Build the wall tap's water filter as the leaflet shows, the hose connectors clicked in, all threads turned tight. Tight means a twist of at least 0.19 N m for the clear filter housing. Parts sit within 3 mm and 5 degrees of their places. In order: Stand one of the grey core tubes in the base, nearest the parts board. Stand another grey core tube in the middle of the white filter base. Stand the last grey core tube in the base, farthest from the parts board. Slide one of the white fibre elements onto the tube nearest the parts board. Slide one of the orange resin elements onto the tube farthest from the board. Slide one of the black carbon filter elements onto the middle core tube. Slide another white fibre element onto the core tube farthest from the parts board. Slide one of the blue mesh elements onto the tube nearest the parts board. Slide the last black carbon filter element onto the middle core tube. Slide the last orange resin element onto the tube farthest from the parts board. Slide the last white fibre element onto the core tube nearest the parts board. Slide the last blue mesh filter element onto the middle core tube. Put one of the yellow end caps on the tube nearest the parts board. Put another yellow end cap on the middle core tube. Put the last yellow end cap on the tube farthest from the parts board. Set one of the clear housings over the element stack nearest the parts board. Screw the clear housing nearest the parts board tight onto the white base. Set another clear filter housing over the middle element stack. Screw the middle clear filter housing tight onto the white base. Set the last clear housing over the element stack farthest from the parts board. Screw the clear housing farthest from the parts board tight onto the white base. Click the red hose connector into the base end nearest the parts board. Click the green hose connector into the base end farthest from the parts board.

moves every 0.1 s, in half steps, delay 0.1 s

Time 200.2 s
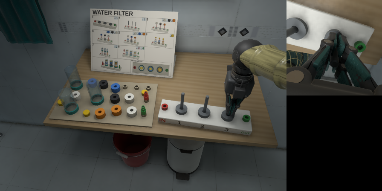C545 R572655389500600500598500479005e587558276

hold
hold
R500484500500500500532
R500462500500504500500
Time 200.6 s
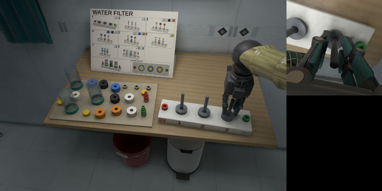C545 R572656389500600500598500479029e586558276

R498438501500508500500e496482486
R497420499500510500500e493476485
R491410501500514500500e487466487
R479404504500516500500e480460491
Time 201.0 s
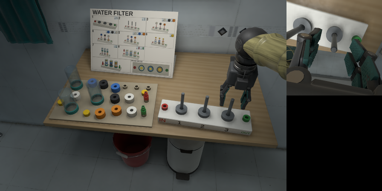C545 R572641389500600501596500473058e585552272

R457414507500520500500e475458502
R430436510499522498500e470456512
R412466512499524498500e468458523
R402496514498526501500e467466533
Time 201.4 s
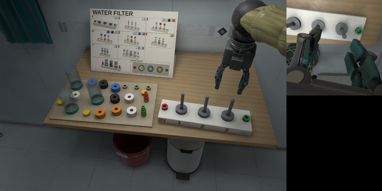C545 R560625391501600501591500458058e578543274

R399512513498526501500e466470539
R401520512500526500500e464472540
R399524513501526502500e462472541
R398524512501526502500e460474545
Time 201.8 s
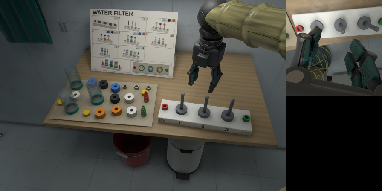C545 R538628393501600500580499441058e570536283

R399524513500526500500e457474547
R401524512500526500500e452476551
R398524512501526502500e447476551
R399524513501526502500e446478552
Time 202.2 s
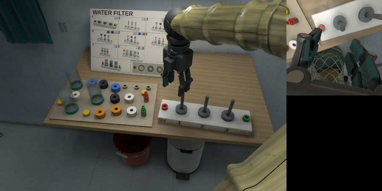C545 R516633396501600500567500425058e559530295

R401526512500526500500e442480554
R402528511500526500500
R407536511501524502500
R411546510501524502500e439494556
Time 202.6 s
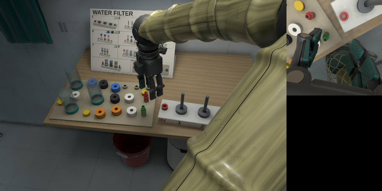C545 R494640398501600500550499414058e544525307

R427560509501522502500e447506558
R445574507501520502500e453514557
R464574504501516502500e465518549
R482562502500510500500e479520537
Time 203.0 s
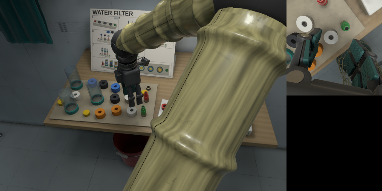C545 R479654400501600500535500406058e533527319

R494542499500506500500e489514524
R500518500e497506507
Re500502500
hold
